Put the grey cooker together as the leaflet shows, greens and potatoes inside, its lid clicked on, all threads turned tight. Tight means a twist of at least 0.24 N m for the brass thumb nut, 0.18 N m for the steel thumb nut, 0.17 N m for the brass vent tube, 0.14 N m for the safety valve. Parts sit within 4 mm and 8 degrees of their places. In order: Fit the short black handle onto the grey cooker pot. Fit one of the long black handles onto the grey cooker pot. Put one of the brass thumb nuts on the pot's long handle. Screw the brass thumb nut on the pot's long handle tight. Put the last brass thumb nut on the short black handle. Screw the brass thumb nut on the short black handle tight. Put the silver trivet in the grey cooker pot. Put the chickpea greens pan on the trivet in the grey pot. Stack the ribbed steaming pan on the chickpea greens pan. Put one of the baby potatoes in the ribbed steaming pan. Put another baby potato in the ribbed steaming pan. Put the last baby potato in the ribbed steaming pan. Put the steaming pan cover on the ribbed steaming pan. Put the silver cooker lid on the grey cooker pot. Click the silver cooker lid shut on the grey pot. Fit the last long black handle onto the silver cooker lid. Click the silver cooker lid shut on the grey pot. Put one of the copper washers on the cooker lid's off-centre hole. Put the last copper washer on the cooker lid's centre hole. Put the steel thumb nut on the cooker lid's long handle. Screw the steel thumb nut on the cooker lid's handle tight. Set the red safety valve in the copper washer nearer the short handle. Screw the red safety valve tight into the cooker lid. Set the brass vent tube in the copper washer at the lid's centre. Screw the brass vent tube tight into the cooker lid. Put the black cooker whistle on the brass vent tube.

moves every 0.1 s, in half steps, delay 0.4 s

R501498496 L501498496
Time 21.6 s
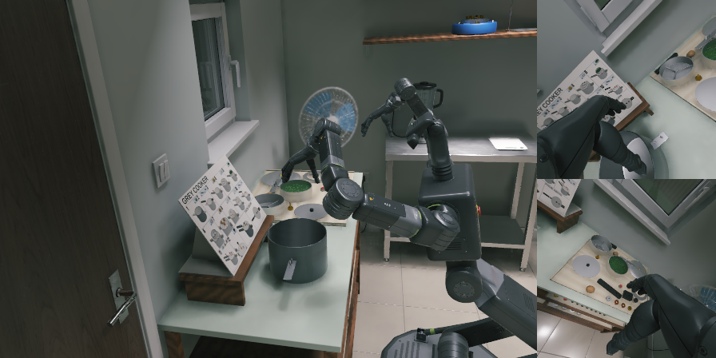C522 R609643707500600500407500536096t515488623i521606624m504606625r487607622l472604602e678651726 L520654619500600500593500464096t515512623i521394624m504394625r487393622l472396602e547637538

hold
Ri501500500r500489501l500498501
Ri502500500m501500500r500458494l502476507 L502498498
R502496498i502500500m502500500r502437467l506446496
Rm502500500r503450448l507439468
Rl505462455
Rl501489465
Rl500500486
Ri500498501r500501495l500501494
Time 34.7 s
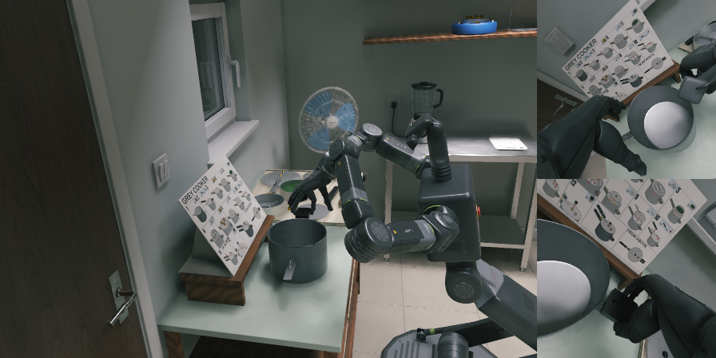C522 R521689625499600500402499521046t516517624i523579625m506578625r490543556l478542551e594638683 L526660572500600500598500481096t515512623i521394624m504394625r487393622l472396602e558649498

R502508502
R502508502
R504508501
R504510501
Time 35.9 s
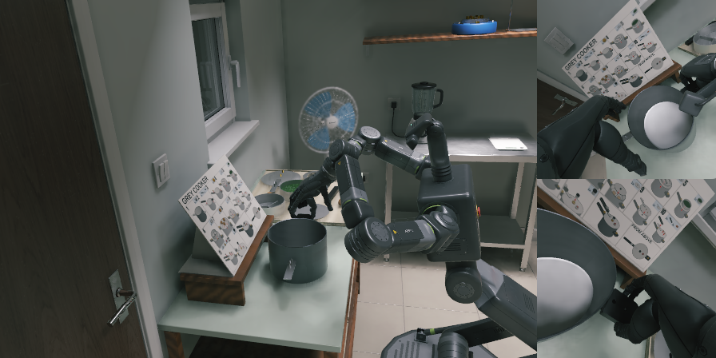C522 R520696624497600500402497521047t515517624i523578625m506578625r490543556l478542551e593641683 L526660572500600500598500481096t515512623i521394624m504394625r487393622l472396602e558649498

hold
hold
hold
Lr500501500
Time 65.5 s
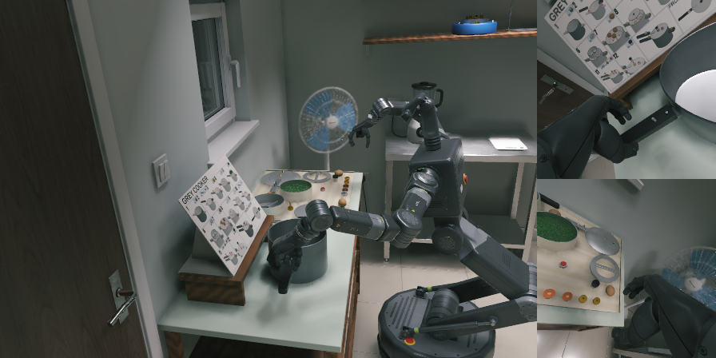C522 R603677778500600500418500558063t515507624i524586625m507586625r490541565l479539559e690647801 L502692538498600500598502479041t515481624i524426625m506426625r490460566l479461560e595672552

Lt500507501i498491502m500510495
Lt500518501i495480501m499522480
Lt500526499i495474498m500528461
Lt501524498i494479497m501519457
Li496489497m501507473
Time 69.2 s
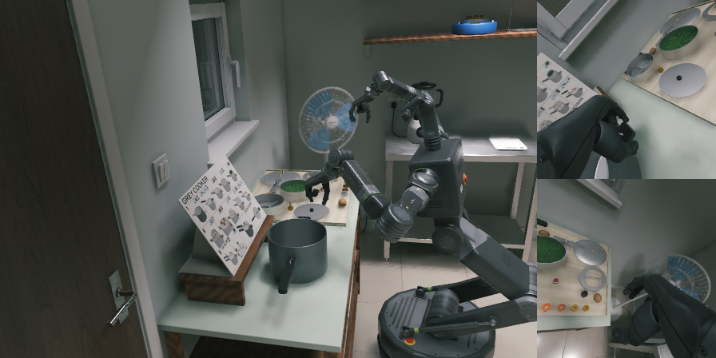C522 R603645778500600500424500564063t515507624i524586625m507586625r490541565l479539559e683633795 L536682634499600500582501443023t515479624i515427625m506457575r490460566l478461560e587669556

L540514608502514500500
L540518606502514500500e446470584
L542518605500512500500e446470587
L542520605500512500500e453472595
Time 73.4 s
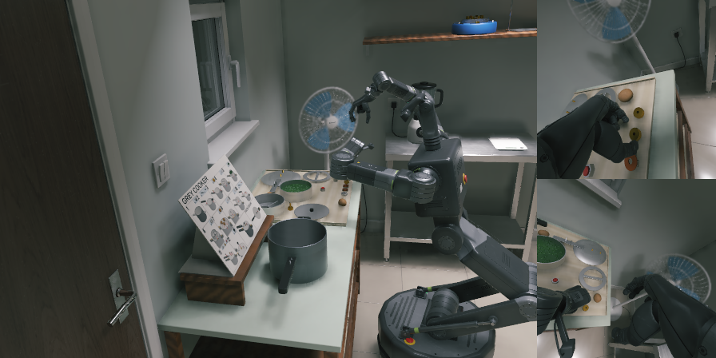C522 R603645778500600500423500564063t515507624i524586625m507586625r490541565l479539559e684632795 L584715769500600500540500408023t515479624i515427625m506457575r490460566l478461560e565664672

L498502498
L497506495
L497508495
L499508496
L500508498
L500506498
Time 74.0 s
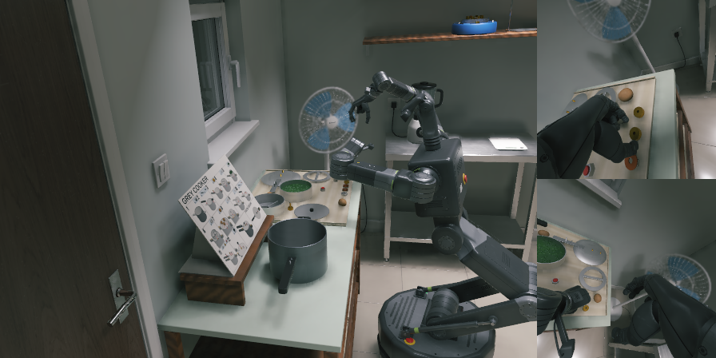C522 R603645778500600500423500564063t515507624i524586625m507586625r490541565l479539559e684632795 L584716768500600500540500408023t515479624i515427625m506457575r490460566l478461560e565664671

L500506498
L501508496
L501508496
L500508498e500520500
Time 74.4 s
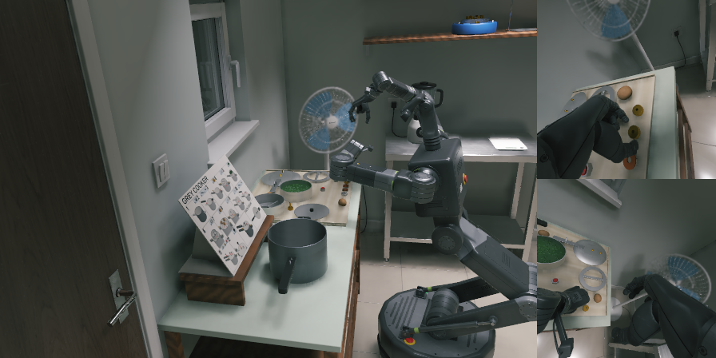C522 R603645778500600500423500564063t515507624i524586625m507586625r490541565l479539559e684632795 L584718768500600500540500408023t515479624i515427625m506457575r490460566l478461560e564666671

L500508498e502526502
L500506498e502524502
hold
hold
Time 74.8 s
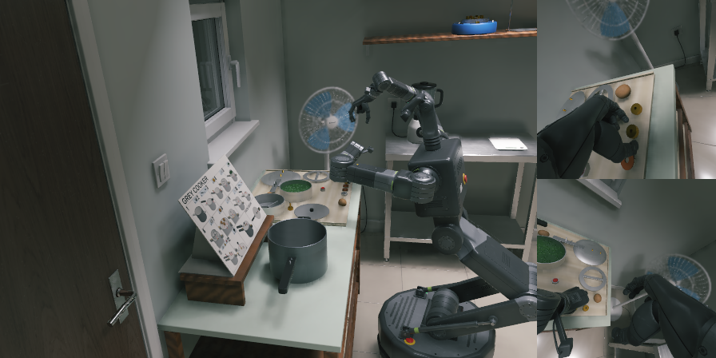C522 R603645778500600500423500564063t515507624i524586625m507586625r490541565l479539559e684632795 L584720768500600500540500408023t515479624i515427625m506457575r490460566l478461560e564667671

hold
Lt500495500i500504500
R503496496 Lt500490500i500509500
Lt500489500i500511500
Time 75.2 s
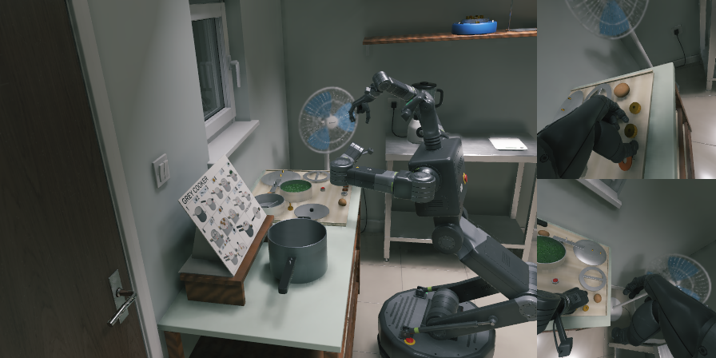C522 R603645778500600500423500564063t515507624i524586625m507586625r490541565l479539559e684632795 L584722768500600500540500408023t515479624i515427625m506457575r490460566l478461560e564671671

Lt500498500i500502500
Lt500495499i500505499m500500498r500500498l500500499
Lt501489497i501510497m500500497r500500497l501500497
Lt501487496i502513496m500500497r500500497
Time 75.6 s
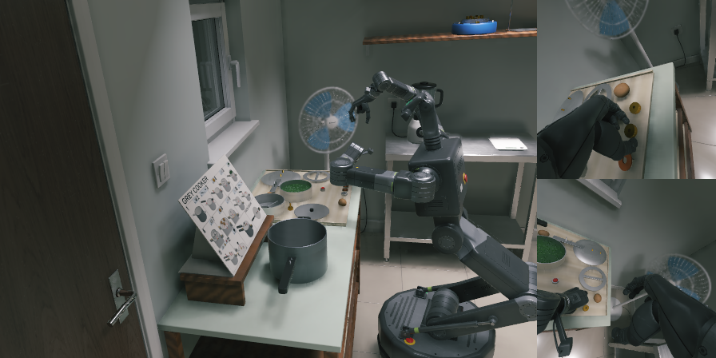C522 R603645778500600500424500564063t515507624i524586625m507586625r490541565l479539559e684632795 L584722768500600500540500408014t515473624i516432625m506457575r490460566l478461560e564671671

Lt501486496i502513496m500500497r500500497l501499497
Lm500500497r500500497
Lm500500497r500500497l500500498
Lt501491498i501509498m500500497r500500497l500500498
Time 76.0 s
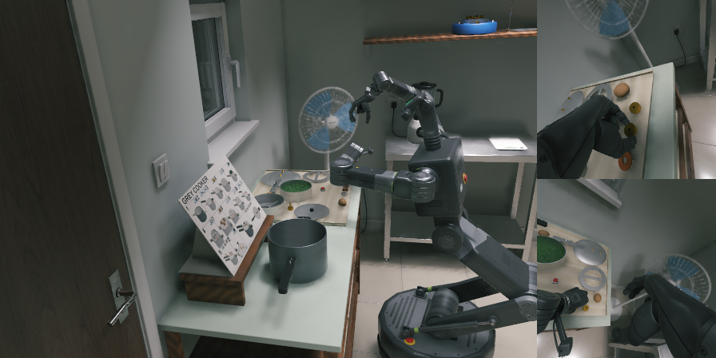C522 R603645778500600500423500564063t515507624i524586625m507586625r490541565l479539559e684632795 L584722768500600500540500408010t515470624i515435625m506457572r490460564l479461558e564671671

Lt500495499i500505499m500500497l500500498
L499484494500498500500m500500497r500499498l500499498
L495464489500496500500
L480448469500486500500m500499498r500498499
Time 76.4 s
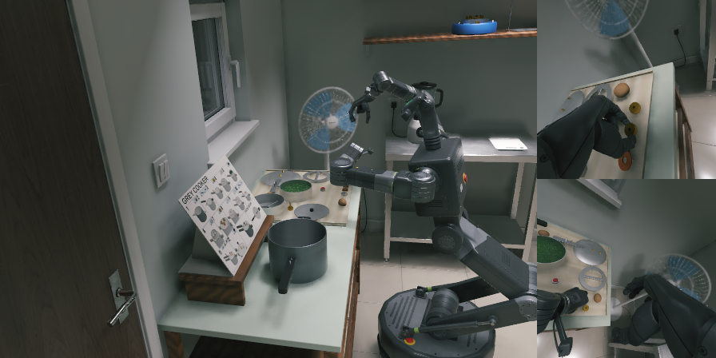C522 R603645778500600500424500564063t515507624i524586625m507586625r490541565l479539559e684632795 L584722768500600500540500408009t515470624i516436625m506456569r490460560l479460555e564671671

L461442444500474500500
L448440424500466500500
L441440415500462500500t501493498i501507498e472460440
L439442413500460500500t501491498i502508498r499499499l500499499e474458436
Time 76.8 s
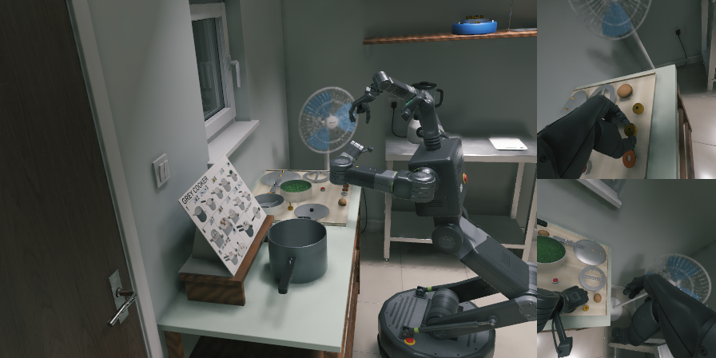C522 R603645778500600500423500564063t515507624i524586625m507586625r490541565l479539559e684632795 L583717767500600500542500409010t515470624i515435625m506456565r490459558l478459553e564669671

L439442415500460500500t501490497i502510497m500500499e480460439
L439440415498460500500t501489497i502511497r500499499
L439440413498460500500t501487496i501512496l500500499
L441442413498460500500i501513496r500500499
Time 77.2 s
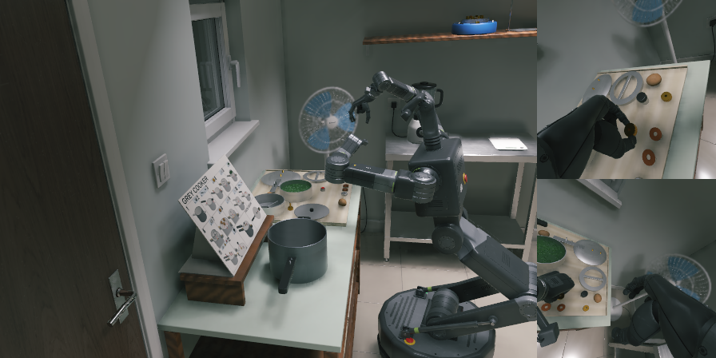C522 R603645778500600500423500564063t515507624i524586625m507586625r490541565l479539559e684632795 L572706752500600501563500422010t515470624i515435625m506455564r490458558l478459553e558662660

L441442413498460500500
L439440415498460500500m500499499e498468443
L439442415498460500500e502464444
L443442418500460502500
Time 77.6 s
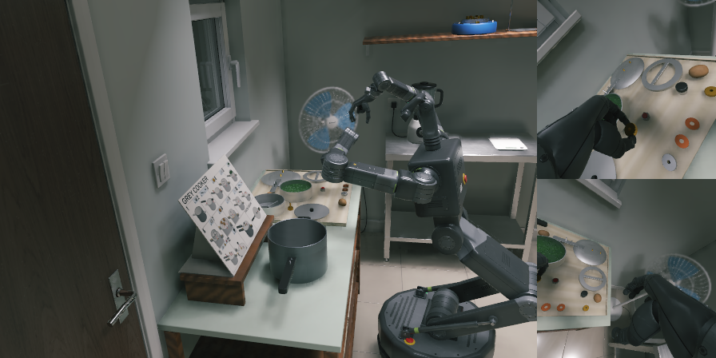C522 R603645778500600500424500564063t515507624i524586625m507586625r490541565l479539559e684632795 L560694735500600501582500443009t515470624i515436625m506455563r490457557l478458551e555655646

L446448422500464502500
L456456438500472500500
L470470456498480500500t501489497i502511497
L485482476498488500500t501491498i502510498
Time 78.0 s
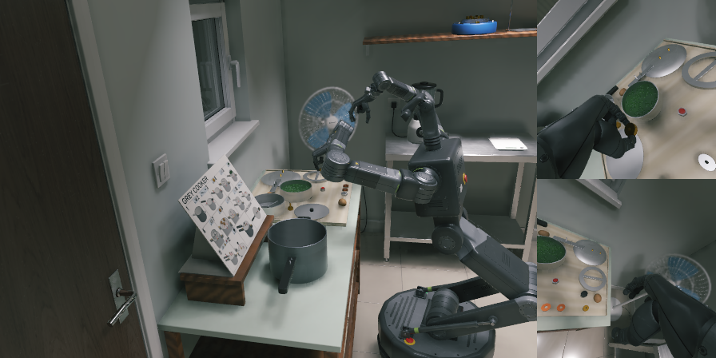C522 R603645778500600500423500564063t515507624i524586625m507586625r490541565l479539559e684632795 L547683717500600500595500469010t515469624i515436625m506455563r490457556l478458551e554649634

L495492489t500495499i501505499
Lm500501501l501500501
Lt500495499m500501502r500500501
hold
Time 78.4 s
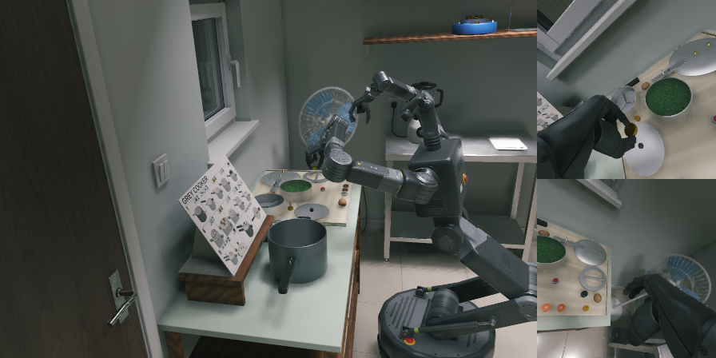C522 R603645778500600500423500564063t515507624i524586625m507586625r490541565l479539559e684632795 L539675706500600500599500487010t515469624i515436625m506454562r490457556l478458551e554646626

B500502502
B502509511
B504521524
B506534538
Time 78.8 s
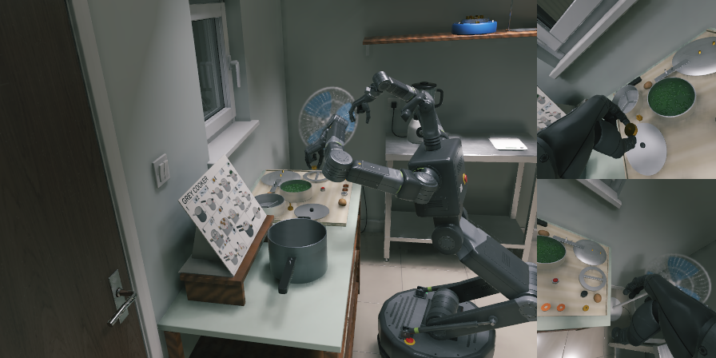C522 R603645778500600500424500564063t515507624i524586625m507586625r490541565l479539559e684632795 L539675706500600500599500488010t515470624i515435625m506455564r490457557l478458552e554645626

B507545551
B508554561
B509560568
B509563571
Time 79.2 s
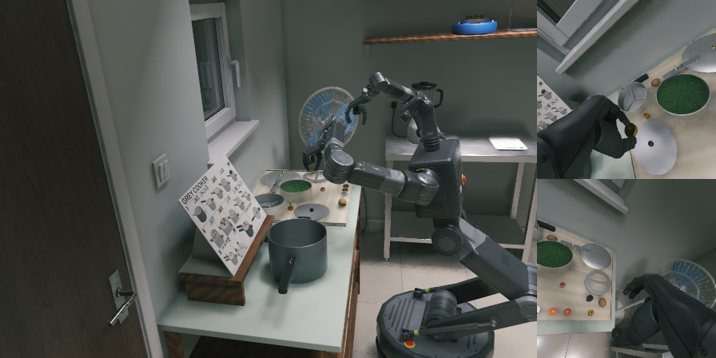C522 R594645771500600499420500561063t515507624i524586625m507586625r490541565l479539559e677632792 L534674695500600499600500493010t515471624i515435625m506456564r490457557l478458552e553645618

B508562571
B508560569
B508555563
R504498503 B507548555
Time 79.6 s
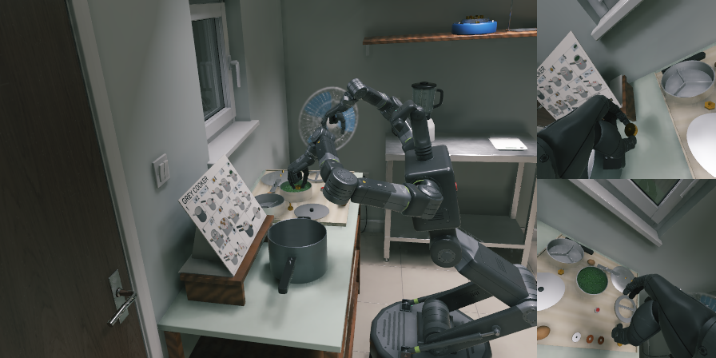C522 R561645732500600500410500544063t515507624i524586625m507586625r490541565l479539559e641632772 L516675647500600500599500512010t515471624i515435625m506456564r490457557l478458552e551645579

B505538544
B504527531
B503514516
hold
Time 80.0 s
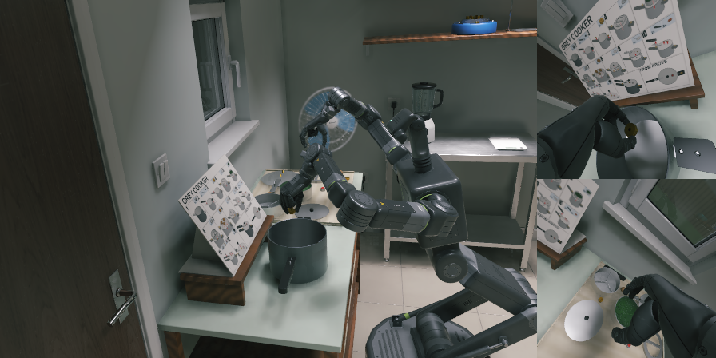C522 R536644687500600500403500526063t515507624i524586625m507586625r490541565l479539559e606632741 L509675594500600500595500531010t515471624i515435625m506456564r490457557l478458552e557645534

hold
hold
hold
hold
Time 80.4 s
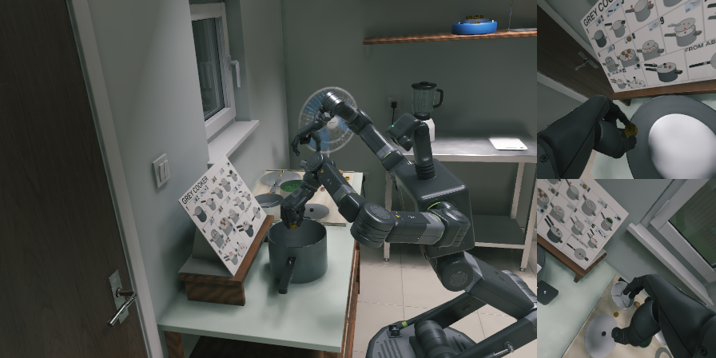C522 R529644668500600501402500518063t515507624i524586625m507586625r490541565l479539559e592632724 L510675573500600501592500539010t515471624i515435625m506456564r490457557l478458552e563645513

hold
hold
hold
R498506484500494500500t500504500i500497500m500497500
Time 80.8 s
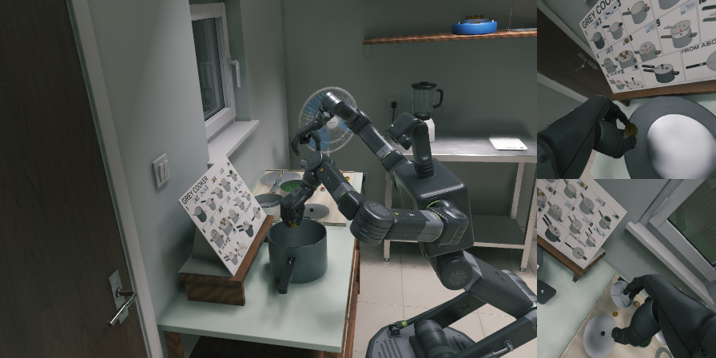C522 R529645669500600500402500518063t515507624i524586625m507586625r490541565l479539559e591632724 L510675575500600500592500539010t515471624i515435625m506456564r490457557l478458552e563645513

R495518463500486498500t500510500i500491500m500492500
R488532438501476496500t500513500i500488500m500488500
R483542419499466496500t500512500i500488500m500488500
R480550407499462494500t501504500i500498500m500498500e456502470
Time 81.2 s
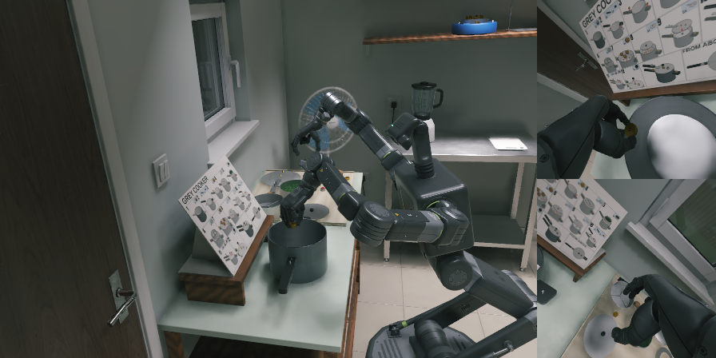C522 R529645669500600500402500518063t515508624i524586625m507586625r490541565l479539559e591632724 L509675574500600500592500539010t515471624i515435625m506456564r490457557l478458552e563645513

R481552403499460494500t500498500i500499500m500499500e453500463
R479554400501460494500t500502500i500498500m500497500
R479554400501458494500t500506499i500495499m500495499
R479554400501458496500t500501500i500498500m500498500
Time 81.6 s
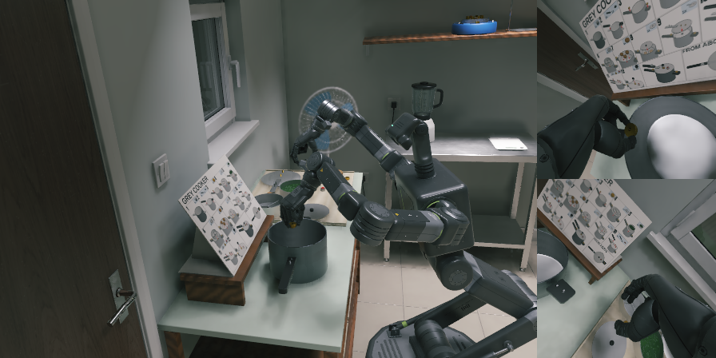C522 R526652656503600500400503499037t515521624i524572625m506573625r490541565l479539559e586633721 L509675574500600500592500539010t515471624i515435625m506456564r490457557l478458552e563645513

R479554400501460496500t500502500i500499500m500499500
R479554400501460494500t501508499i500496500m500495499r500500499l500500499e444516438
R479554402501460494500t500502500i500499500m500499500r500500501l500500501
R479554400503460496500t500498500i500501500m500501500
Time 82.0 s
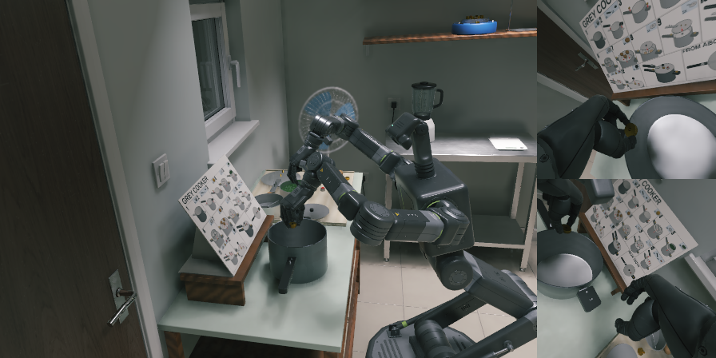C522 R522664635508600503405508470031t515524624i524570625m506570625r490541565l479539559e575634712 L509675574500600500592500539010t515471624i515435625m506456564r490457557l478458552e563645513

R479554400503460496500m500503501l500500501
R481556403503460496500
R481560405503460496500e457534413
R482568413502464498500
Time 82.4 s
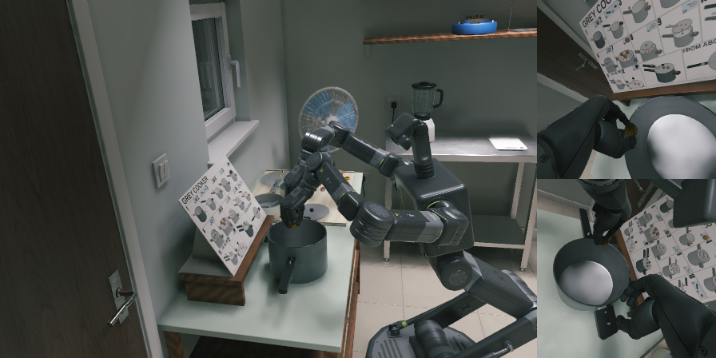C522 R517675615511599507418513444026t516527624i524568625m506568625r490541566l479539560e563637699 L509675574500600500592500539010t515471624i515435625m506456564r490457557l478458552e563645513

R484576423502468498500
R488590440502474498500
R492598453500480500500
R496602471500488500500e486554472 Lt503494499m500500501r500500501l500501501
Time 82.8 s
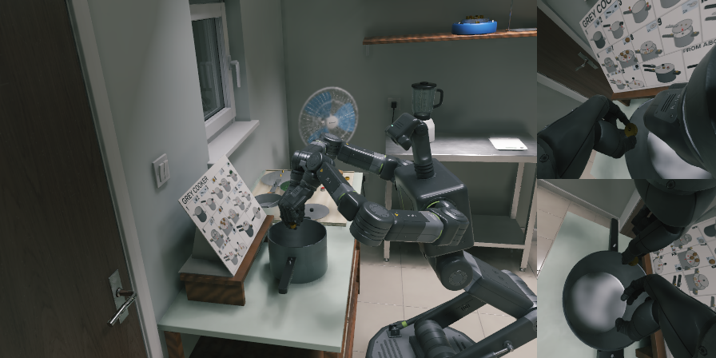C522 R513688595511599513437517424032t515523624i524570625m507570625r490541566l479539560e553644682 L509675574500600500592500539010t515471624i515435625m506456564r490457557l478458552e563645513

R500596486500494502500 Lt502494499
R501574496500498502500
R502550500 L502498500
R502524502 L502502488500496500500e507494495
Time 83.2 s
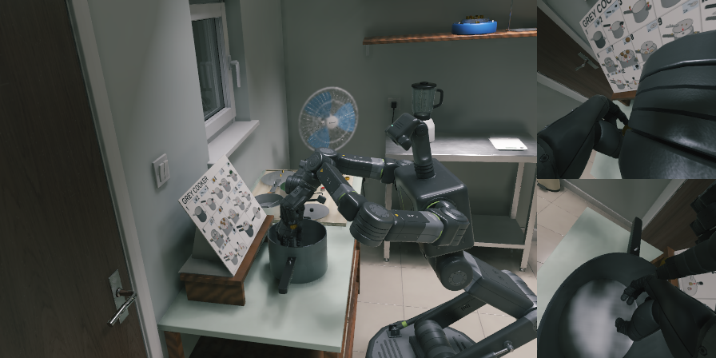C522 R510707583510598516452519414032t515523624i524570625m507570625r490541566l479539560e547655669 L509675574500600500592500539010t514470624i515435625m506456564r490457557l478459552e563645513

L500508474500490500500e514488484
L498514453500482500500e520492472
L499520435500476500500
L495528421500470500500
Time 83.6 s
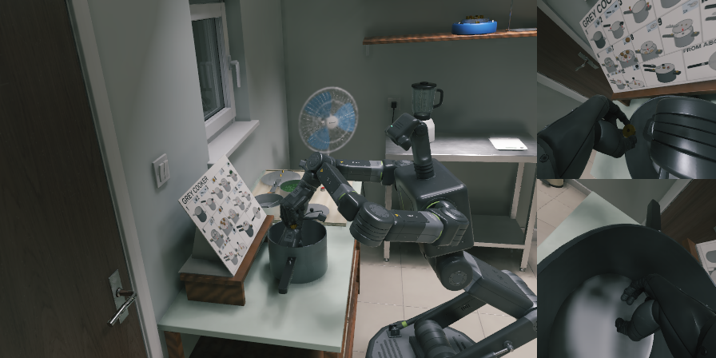C522 R510721582509598517453519414032t515523624i524570625m507570625r490541566l479539560e546663667 L509675574500600500592500539010t516470624i515435625m506456565r490457558l478459553e563645513

L493530416500468500500
L496534425500470500500
L498534439498476500500
L501534466498486500500
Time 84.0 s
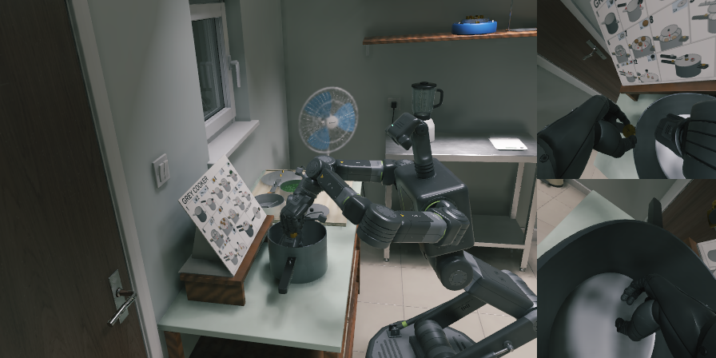C522 R510722582509598517453519414032t515523624i524570625m507570625r490541566l479539560e546664667 L509679563500600500586500551010t516470624i515435625m506456565r490457558l478459553e566644508

L502528488
L502514500
Lt500494498
L502496502
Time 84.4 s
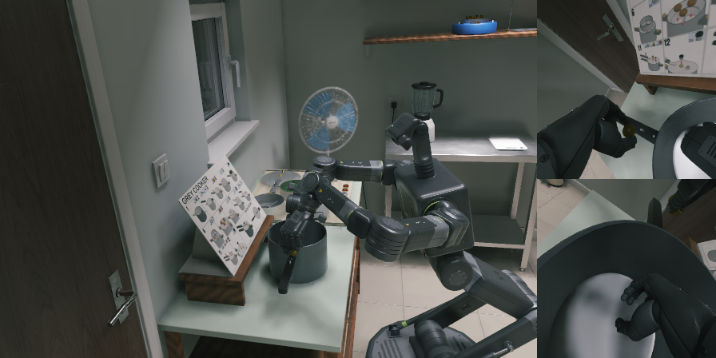C522 R510722582509598517453519414032t515523624i524570625m507570625r490541566l479539560e546664667 L508686548500600500575500567010t516470624i515435625m506456565r490457558l478459553e570649500

hold
hold
hold
hold
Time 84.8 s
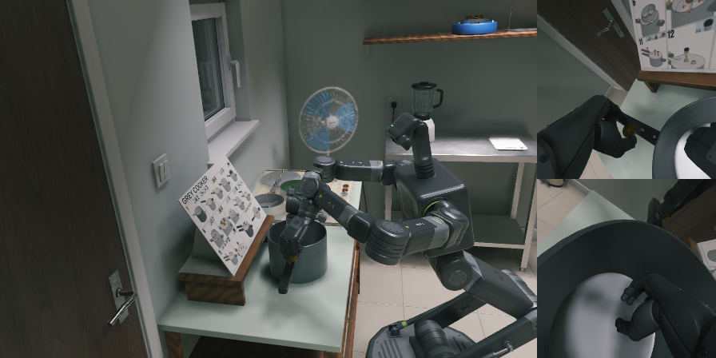C522 R510722582509598517453519414032t515523624i524570625m507570625r490541566l479539560e546664667 L508690547501600500574500567010t516470624i515435625m506456565r490457558l478459553e570651499

R503498505 L501496506e497494506
Le499492504
R501498504
hold
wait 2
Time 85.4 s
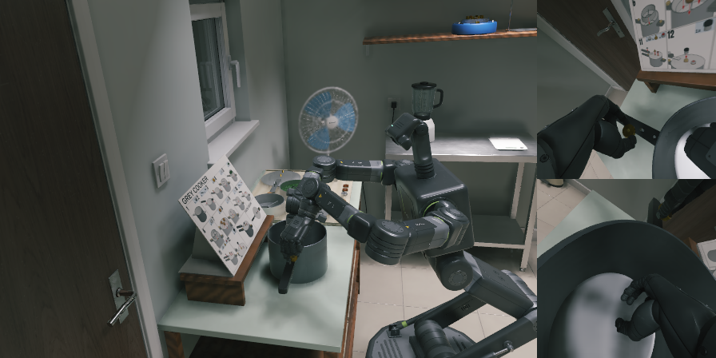C522 R510722582509598517453519414032t515523624i524570625m507570625r490541566l479539560e546664668 L507689548500600500574500567010t515470624i515435625m506456565r490457558l478459553e570651499

R502500502
R503506505
R503510505
R503516506
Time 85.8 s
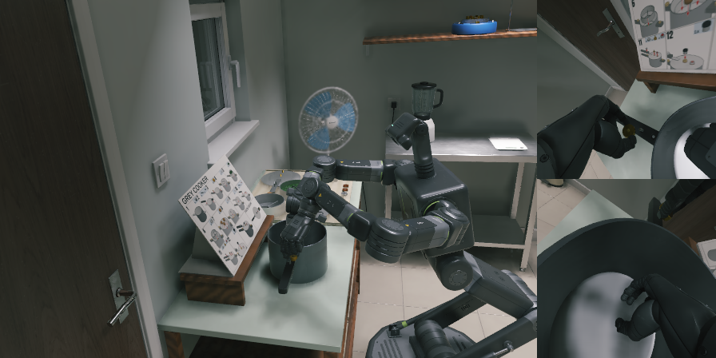C522 R510722582509598517453519414032t515523624i524570625m507570625r490541566l479539560e546664668 L507689548500600500574500567010t515470624i515435625m506456565r490457558l478459553e570650500

R505520507
R505526509
R505530511
R507532511i501503502m500503501 Lt499494499i501507499
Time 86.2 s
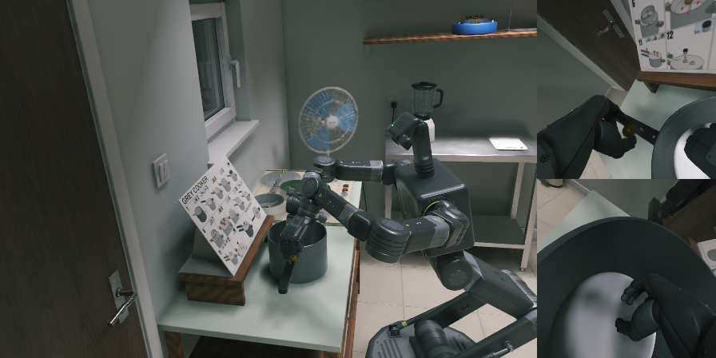C522 R510722582509598516453518414031t515523624i523569625m506570625r490541566l479539560e546664668 L508689548500600500574500567010t515470624i515435625m506456565r490457558l478459553e570650500

R506532513
R506534513i501505503m500505502
R506536513i501506503
Ri501507503m500506502
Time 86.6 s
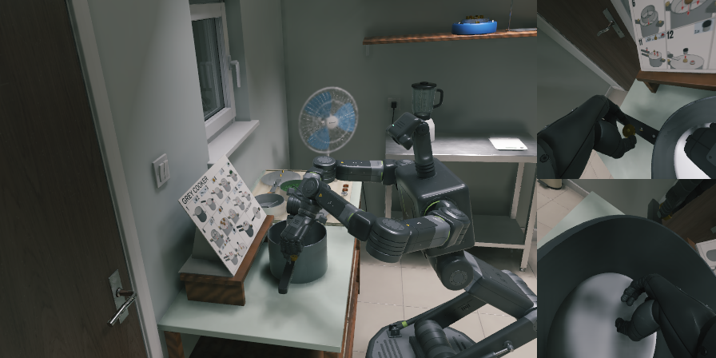C522 R510723582507599514453516413029t515523624i523568624m506568624r490541566l479539560e546665669 L508689548500600500574500567010t515470624i515435625m506456565r490457558l478459553e570650500

Ri501508503
Ri502509503
Ri502510502m501506502
Ri502511502
Ri502512502m501506502
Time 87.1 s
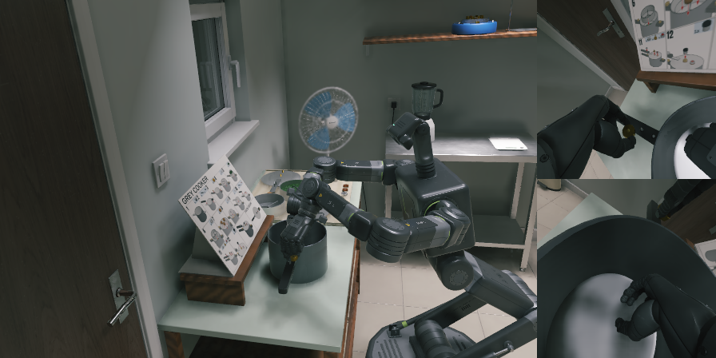C522 R510723581507599513453515413029t515523624i523566625m506569625r490541566l479539560e546665669 L508689548500600500574500567010t514470624i516435626m506456565r490457558l478459553e570650500

Ri502512503 Lt502494499
Ri502513503m500506503
Ri502513503
Ri502514503
Ri502514502 L500498502502500502500
Ri502515502 L500498500509500507500
L498500500519500511500
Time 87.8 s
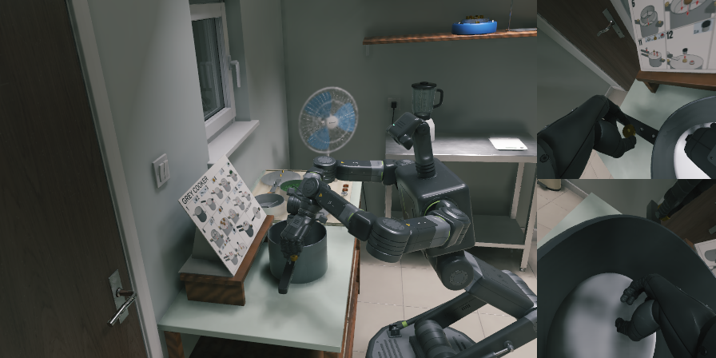C522 R510723582507599513453515413030t515523624i524567625m506570625r490541566l479539560e546665669 L508689548500600500574500567010t515470624i516435626m506456565r490457558l478459553e570650500

Ri502516501 L498500498522500513500
L498500500522500513500
Ri502517502 L500500502515500508500
R507538511i502517502
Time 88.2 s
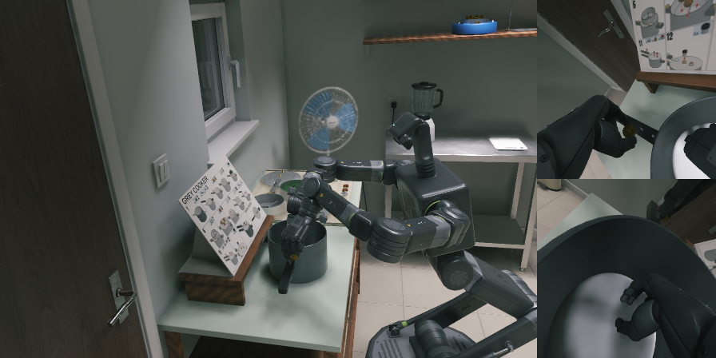C522 R510722582507599513453514413031t515523624i523568625m506571625r490541566l479539560e546665669 L508689548498600502574500567010t515470625i516435626m506456565r490457558l478459553e571651499

Ri502518502
Rm501504503
Ri502518502 L498498500
hold
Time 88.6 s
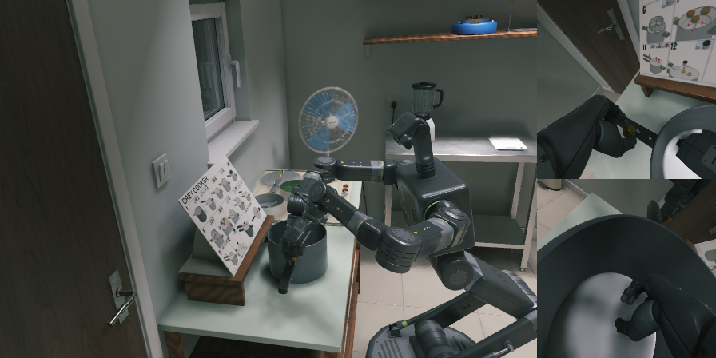C522 R510723582507599513453515413031t515523624i523568625m506571625r490541566l479539560e546665669 L507690548490598516574496567010t515470625i516435626m506456565r490457558l478459553e575655493

Ri502519502
hold
Rm500503504
Ri503520503
hold
Ri503520502
Ri503521501
Rm500502502
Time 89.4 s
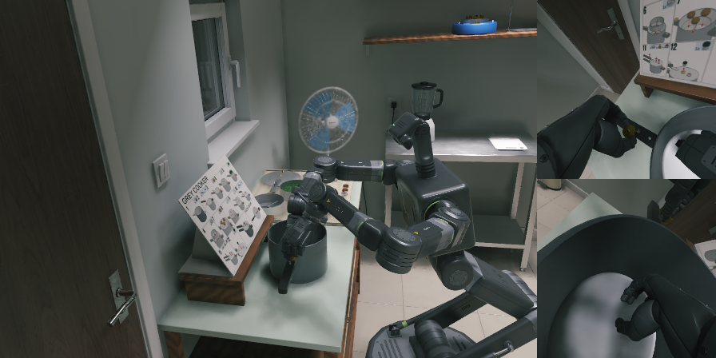C522 R510723582506599513453515413032t515523624i523569625m506571625r490541566l479539560e546665669 L507689548490598517574496567010t515470625i516435626m506456565r490457558l478459553e575655493

hold
L496502499
Ri503522500
L496502499
Rm500501502
Rm500501501
hold
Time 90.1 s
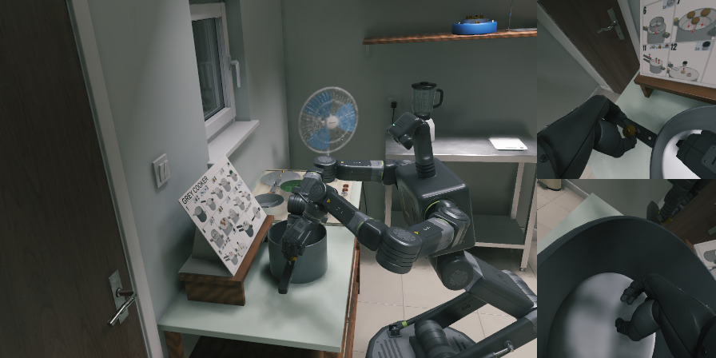C522 R510722582506599513453514413032t515523624i524569626m506571626r490541566l479539560e546665670 L507689548490598517574496567010t515470625i516435626m506456565r490457558l478459553e575655493

L498500502
Ri502519501 L495502503500500502500
Ri502518501 L493504507
L491506507502500502500
L491506507
Rm501500501 L493506505
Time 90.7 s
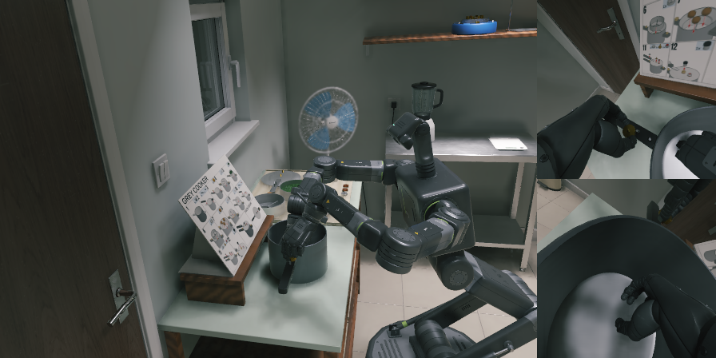C522 R510722582506599513453514413033t515523624i524572625m506571625r490541566l479539560e546665670 L507690548490598517574496567010t515470625i516435626m506456565r490457558l478459553e575655493

Ri502517502 L493508505502500502500
L495510503
L498510502
L500512500
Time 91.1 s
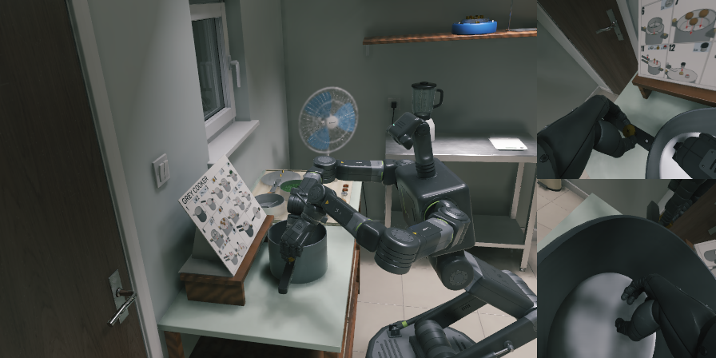C522 R510722582507599513453514413033t515523624i524572625m506571625r490541566l479539560e546665670 L505691549488598517574497567010t515470625i516435626m506456565r490457558l478459553e574655494

Ri502516502m500501501 L498500500t501492497i501508497m500500499r500500499
Lt500491497i501509497l500499499
Ri502516502 L498496502m500499498r500500498
Ri502516502 Ll500499499
